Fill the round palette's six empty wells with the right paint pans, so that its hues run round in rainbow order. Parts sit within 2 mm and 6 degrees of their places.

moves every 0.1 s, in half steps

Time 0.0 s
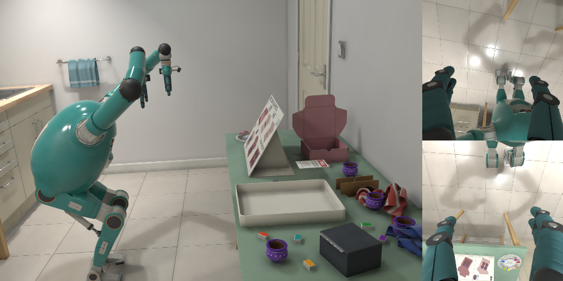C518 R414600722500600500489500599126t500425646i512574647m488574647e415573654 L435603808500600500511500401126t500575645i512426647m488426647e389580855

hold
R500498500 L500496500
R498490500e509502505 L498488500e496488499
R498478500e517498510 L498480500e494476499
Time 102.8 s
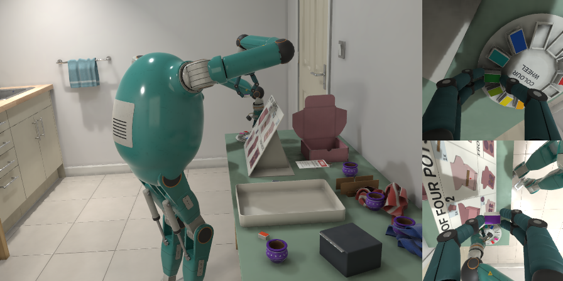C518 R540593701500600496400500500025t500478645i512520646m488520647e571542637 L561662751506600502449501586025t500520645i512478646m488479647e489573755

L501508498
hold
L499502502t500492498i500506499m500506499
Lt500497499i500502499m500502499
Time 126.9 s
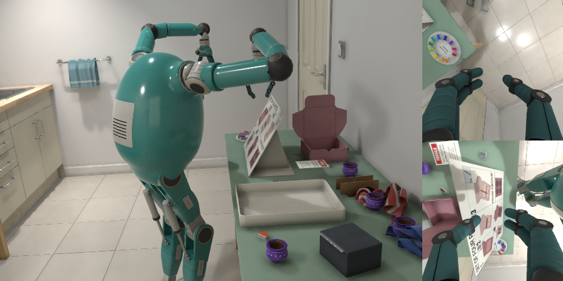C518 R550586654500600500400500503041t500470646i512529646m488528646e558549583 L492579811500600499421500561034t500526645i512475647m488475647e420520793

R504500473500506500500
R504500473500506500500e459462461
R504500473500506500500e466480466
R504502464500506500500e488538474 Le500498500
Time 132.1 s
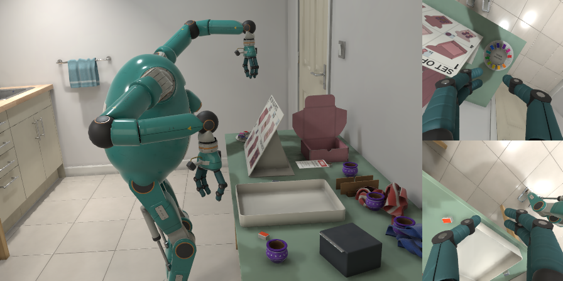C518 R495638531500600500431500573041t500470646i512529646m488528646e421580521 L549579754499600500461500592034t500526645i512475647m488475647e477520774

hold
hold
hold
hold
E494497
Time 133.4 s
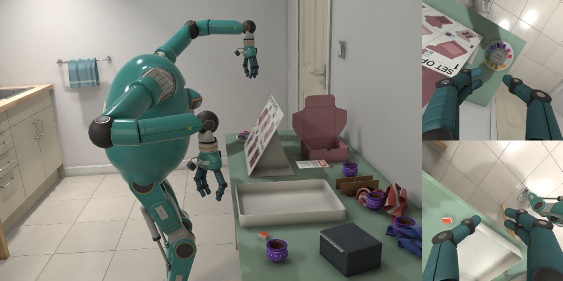C518 R495638531500600500431500573041t500470646i512529646m488528646e421580521 L549579754499600500461500592034t500526645i512475647m488475647e477520774

hold
hold
hold
hold
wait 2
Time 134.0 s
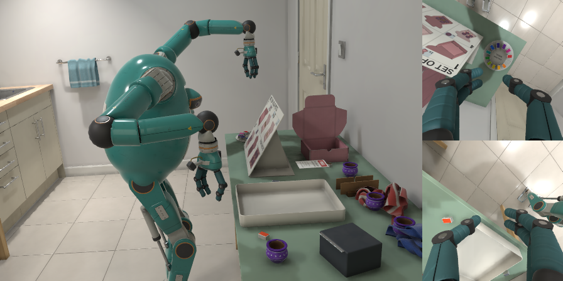C518 R495638531500600500431500573041t500470646i512529646m488528646e421580521 L549579754499600500461500592034t500526645i512475647m488475647e477520774

R523504488
R552510473
R574514459500498500500
R590518450
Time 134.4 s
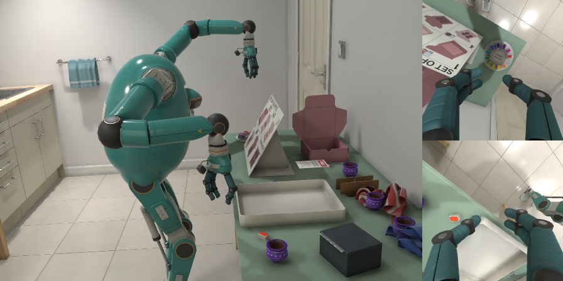C518 R505640525500600500431500572041t500470646i512529646m488528646e430580518 L549579754499600500461500592034t500526645i512475647m488475647e477520774

R600520448500496500500
R600520448
R594524450499498498500
R582528456499498498500
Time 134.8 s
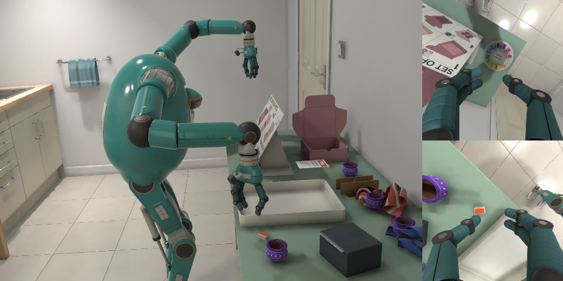C518 R526645514499600500429499571041t500470646i512529646m488528646e452580515 L549579754499600500461500592034t500526645i512475647m488475647e477520774

R550530474
R519528492
R503518500
R498506501
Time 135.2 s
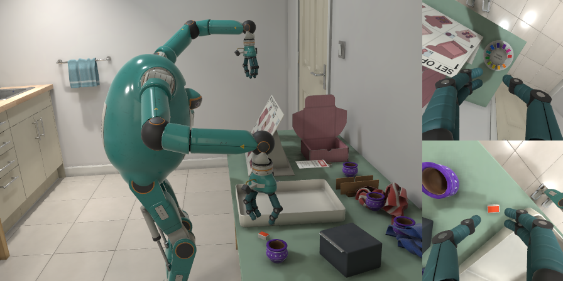C518 R533650510500600500429500570041t500470646i512529646m488528646e459582516 L549579754499600500461500592034t500526645i512475647m488475647e477520774

hold
hold
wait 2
R500502500
R501502502
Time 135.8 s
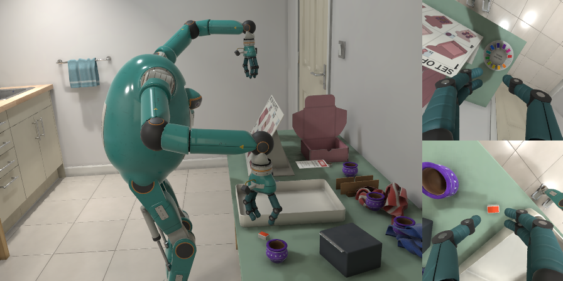C518 R533650510500600500429500570041t500470646i512529646m488528646e459583516 L549579754499600500461500592034t500526645i512475647m488475647e477520774

hold
hold
hold
R500514500
R500528503
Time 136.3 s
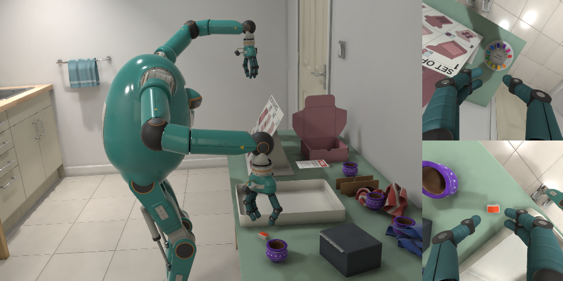C518 R533652510500600500429500570041t500470646i512529646m488528646e459583516 L549579754499600500461500592034t500526645i512475647m488475647e477520774

R501538504500498500500
R501540502t500501500
R500536500t500504499i500497500m500497500
R498532501t500503500
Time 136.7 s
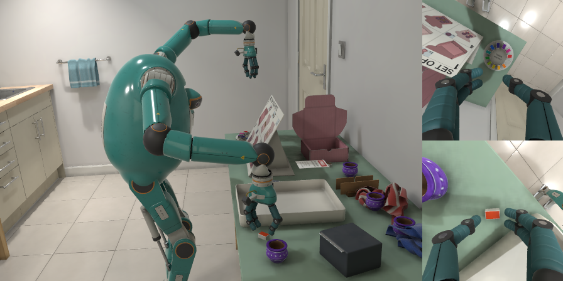C518 R533660511500600500428500570040t500471645i512528646m488528646e460588518 L549579754499600500461500592034t500526645i512475647m488475647e477520774

R501522502t500505500i500495500m500495500
R500514500t500504500i500495500m500495500
Rt500505500i500495500m500495500
Rt500505500i500495500m500495500
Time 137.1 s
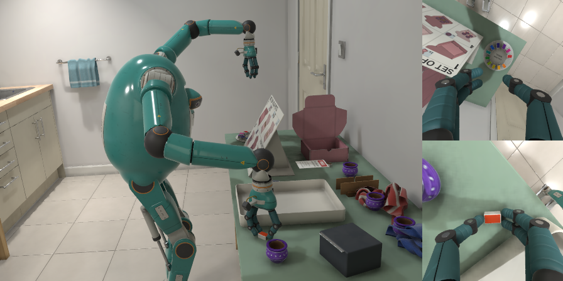C518 R533664511500600500428500570029t500476645i512523646m488523646e460589518 L549579754499600500461500592034t500526645i512475647m488475647e477520774

Ri500495500m500495500
R500498500t500501500i500499500m500499500
R500492500t500505498i500497499m500497499
R500486500t500509497i500494498m500494498
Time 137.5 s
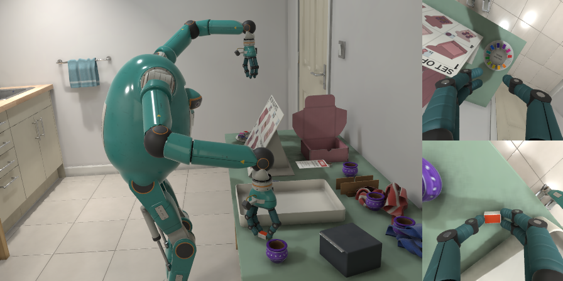C518 R533662511500600500428500570027t500478646i512521647m488521647e460589518 L549579754499600500461500592034t500526645i512475647m488475647e477520774

R500480500t500511496i500492497m500492497
R500476500
R500484500t500511496i500491497m500491497
R500494500i500492498
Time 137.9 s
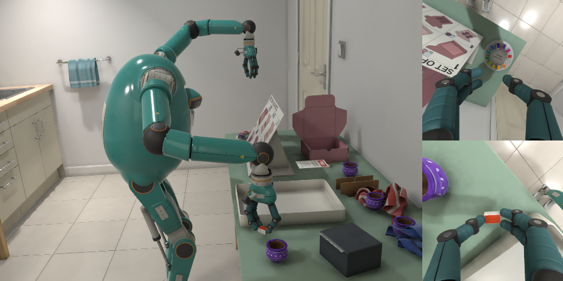C518 R533659511500600500428500570025t500479645i512521646m488521646e460587517 L549579754499600500461500592034t500526645i512475647m488475647e477520774

hold
hold
R501478502
R503454508
R506428525
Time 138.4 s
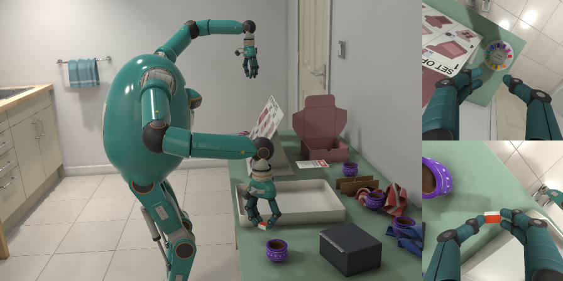C518 R533654512500600500428500570025t500479645i512521646m488521646e459584517 L549579754499600500461500592034t500526645i512475647m488475647e477520774

R509410543500502500500e501466492
R514408564500506500500
R519414585501512502500
R523422597501516502500
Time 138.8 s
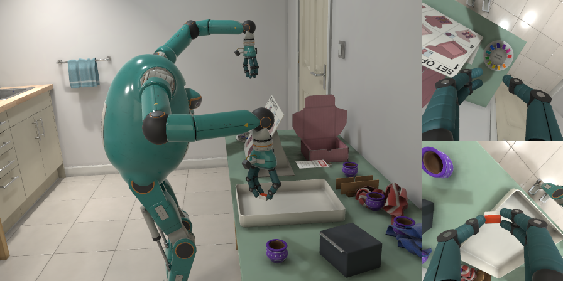C518 R536636523500600499431501572025t500479645i512521646m488521646e462577515 L549579754499600500461500592034t500526645i512475647m488475647e477520774

R522430603501518502500
R522438607501520502500
R524444606503520500500
R522448600503522500500
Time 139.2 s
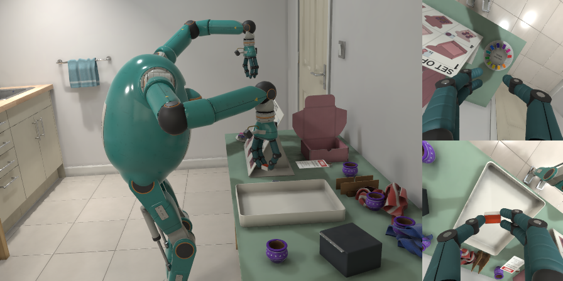C518 R541621546500600499442501581025t500479645i512521646m488521646e474571517 L549579754499600500461500592034t500526645i512475647m488475647e477520774

R521452595500522500500e567464518
R520454594500522500500e572470525
R519454592503524500500e570482529
R520454596503526500500e576488537
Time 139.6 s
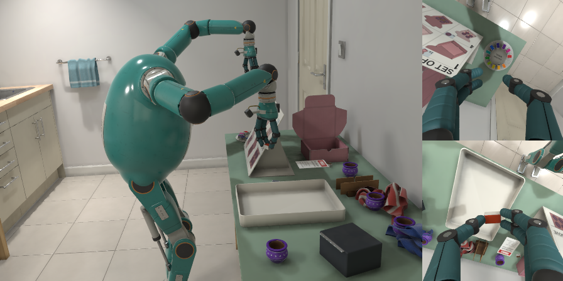C518 R545611567500600499456501590025t500479645i512521646m488521646e490565522 L549579754499600500461500592034t500526645i512475647m488475647e477520774

R521454598503528500500e580484543
R522452603503528500500e579472549
R521452605501528502500e581462558
R521450605500530500500e577450563
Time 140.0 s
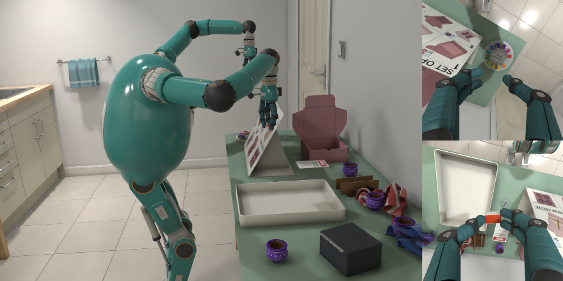C518 R550599591499600500479500598025t500479645i512521646m488521646e508560533 L549579754499600500461500592034t500526645i512475647m488475647e477519774

R520456606500530500500e573454571
R520456611502528499500e569458579
R522452613502528499500e562454586
R520460614500530500500e558460594
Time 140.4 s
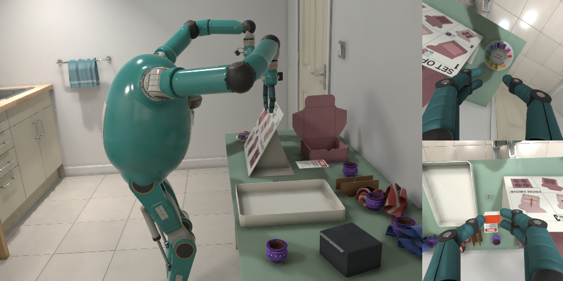C518 R555590615499600500501500600025t500479645i512521646m488521646e524550551 L549579754499600500461500592034t500526645i512475647m488475647e477520774

R521460615502528499500e549456600
R519464612502526499500e538456598
R518468600502526499500e530468594
R513478580500524500500e522482575
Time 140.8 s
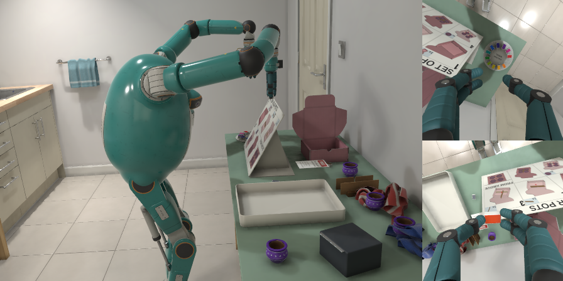C518 R559582637499600500520500598025t500479645i512521646m488521646e533541573 L549579754499600500461500592034t500526645i512475647m488475647e477519774

R510490555500518500500e513492552
R505496528502510499500
R501496509
hold
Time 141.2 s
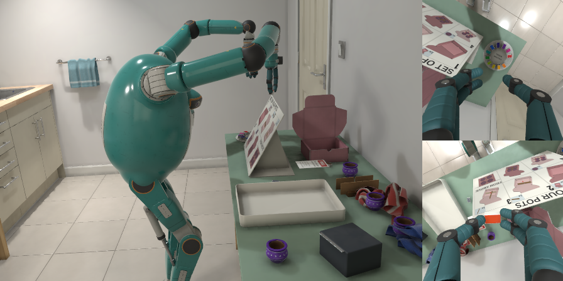C518 R561580648499600501531500595025t500479645i512521646m488521646e535540580 L549579754499600500461500592034t500526645i512475647m488475647e477520774

hold
hold
B501503502
B502507506
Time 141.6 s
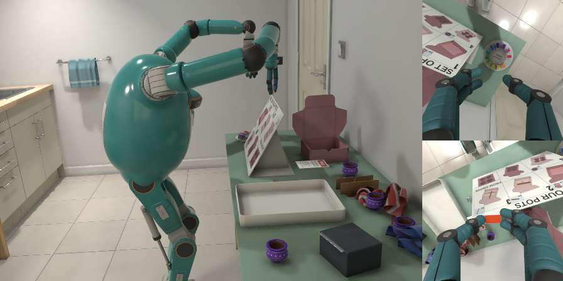C518 R561580648499600501531499595025t500479645i512521646m488521646e535540581 L548579755499600500461500592034t500526645i512475647m488475647e477520775

B504512510
B506517513
B507522516
B508526520
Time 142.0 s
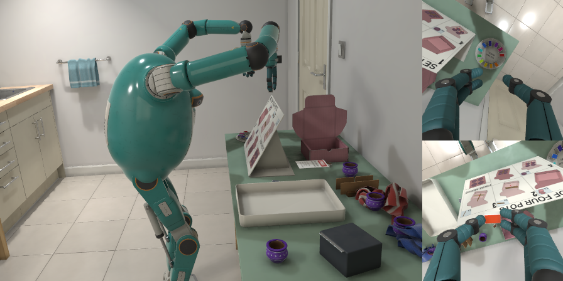C518 R562580662499600501526499596025t500479645i512521646m488521646e539540592 L545579768499600500457500590034t500526645i512475647m488475647e473520783

B509529523
B510531524
B511534526
B512536527
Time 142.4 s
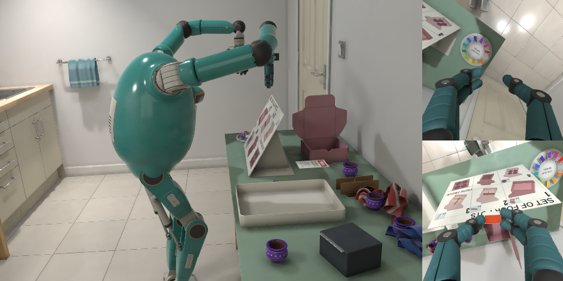C518 R563580684499600501520499598025t500479645i512521646m488521646e545540614 L539579788499600500451500587034t500526645i512475647m488475647e465520800

B512536528
B511536528
B511536528
B511535527
